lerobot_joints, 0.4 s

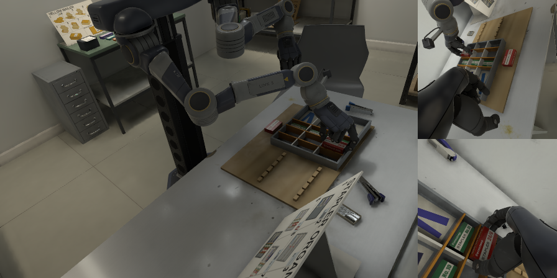R joints 0 66 -66 56 27 -71 53, 649 20 804, 0 0 -100, 100 0 0, 60, tips 15 9 124, 24 84 125, 6 85 125, -10 43 56, -22 42 51. L joints -43 85 93 129 -54 -114 -125, 359 201 882, 0 0 -100, -70 71 0, 24, tips 15 -20 124, 15 -75 126, 6 -43 75, -10 -40 66, -21 -39 60. Torso joints 489. Base. Camera 894 -675 1397, -61 50 -61, 72 68 -16
{"right_j1.pos": 0.3, "right_j2.pos": 65.5, "right_j3.pos": -65.8, "right_j4.pos": 56.0, "right_j5.pos": 27.3, "right_j6.pos": -70.7, "right_j7.pos": 53.1, "right_grip.pos": 63, "right_thumb_x.pos": 15.0, "right_thumb_y.pos": 9.1, "right_thumb_z.pos": 124.4, "right_index_x.pos": 23.8, "right_index_y.pos": 84.4, "right_index_z.pos": 125.4, "right_middle_x.pos": 6.3, "right_middle_y.pos": 84.7, "right_middle_z.pos": 125.2, "right_ring_x.pos": -10.0, "right_ring_y.pos": 42.9, "right_ring_z.pos": 56.1, "right_little_x.pos": -22.0, "right_little_y.pos": 41.6, "right_little_z.pos": 50.8, "left_j1.pos": -42.9, "left_j2.pos": 85.2, "left_j3.pos": 93.4, "left_j4.pos": 128.8, "left_j5.pos": -54.3, "left_j6.pos": -113.6, "left_j7.pos": -124.8, "left_grip.pos": 25, "left_thumb_x.pos": 15.0, "left_thumb_y.pos": -19.9, "left_thumb_z.pos": 124.0, "left_index_x.pos": 15.4, "left_index_y.pos": -74.7, "left_index_z.pos": 125.6, "left_middle_x.pos": 6.1, "left_middle_y.pos": -43.4, "left_middle_z.pos": 74.7, "left_ring_x.pos": -9.9, "left_ring_y.pos": -40.1, "left_ring_z.pos": 66.4, "left_little_x.pos": -20.9, "left_little_y.pos": -39.3, "left_little_z.pos": 59.6, "t1.pos": 489.1, "forward.pos": 0.0, "left.pos": 0.0, "turn_left.pos": 0.0}

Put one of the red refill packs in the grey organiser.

{"right_j1.pos": 0.4, "right_j2.pos": 65.4, "right_j3.pos": -65.8, "right_j4.pos": 56.0, "right_j5.pos": 27.4, "right_j6.pos": -70.6, "right_j7.pos": 53.1, "right_grip.pos": 74, "right_thumb_x.pos": 15.0, "right_thumb_y.pos": 3.6, "right_thumb_z.pos": 124.4, "right_index_x.pos": 23.8, "right_index_y.pos": 90.6, "right_index_z.pos": 125.4, "right_middle_x.pos": 6.3, "right_middle_y.pos": 90.3, "right_middle_z.pos": 125.0, "right_ring_x.pos": -10.0, "right_ring_y.pos": 41.5, "right_ring_z.pos": 56.0, "right_little_x.pos": -21.7, "right_little_y.pos": 41.6, "right_little_z.pos": 50.7, "left_j1.pos": -42.8, "left_j2.pos": 85.2, "left_j3.pos": 93.4, "left_j4.pos": 128.7, "left_j5.pos": -54.3, "left_j6.pos": -113.6, "left_j7.pos": -124.8, "left_grip.pos": 25, "left_thumb_x.pos": 15.2, "left_thumb_y.pos": -19.7, "left_thumb_z.pos": 124.0, "left_index_x.pos": 14.7, "left_index_y.pos": -74.5, "left_index_z.pos": 124.9, "left_middle_x.pos": 6.0, "left_middle_y.pos": -42.8, "left_middle_z.pos": 74.3, "left_ring_x.pos": -10.0, "left_ring_y.pos": -40.1, "left_ring_z.pos": 66.5, "left_little_x.pos": -21.2, "left_little_y.pos": -38.9, "left_little_z.pos": 60.0, "t1.pos": 489.0, "forward.pos": 0.0, "left.pos": 0.1, "turn_left.pos": 0.0}
